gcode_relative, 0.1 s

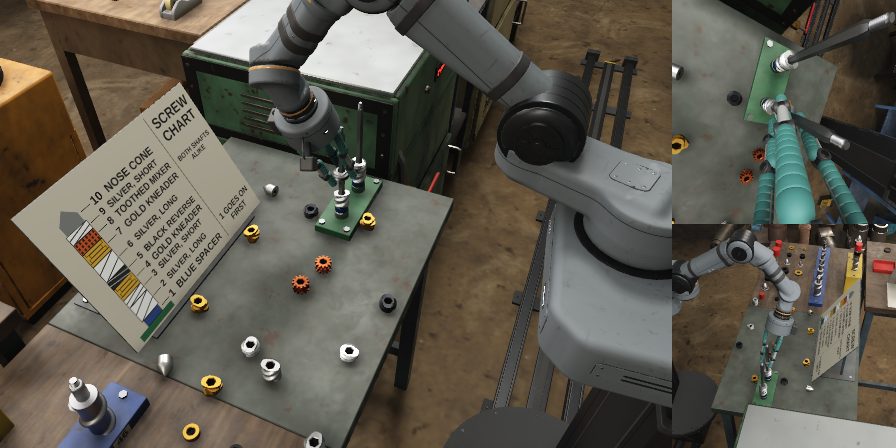R 533 -205 138, -23 -36 -90, -47 -77 43, 33. Base. Camera 265 612 841, 23 -67 -70, -95 -31 -1

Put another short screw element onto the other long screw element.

G91 G1 X-0.1 Y0.4 Z-9.0 A0.0 B0.0 C0.0 S28.0
